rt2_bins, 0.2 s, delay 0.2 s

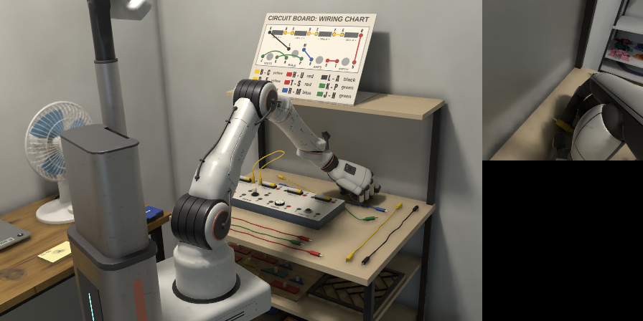R 818 149 749, 43 22 -88, 46 -89 0, 11, tips 24 42 155, 25 88 157, 9 61 104, -14 57 90, -31 56 83. Camera -537 -967 1519, 56 75 -34, 79 -61 -5

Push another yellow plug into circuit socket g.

0 118 122 139 128 128 128 241 128 129 128 128 128 128 128 128 128 128 128 128 128 128 128
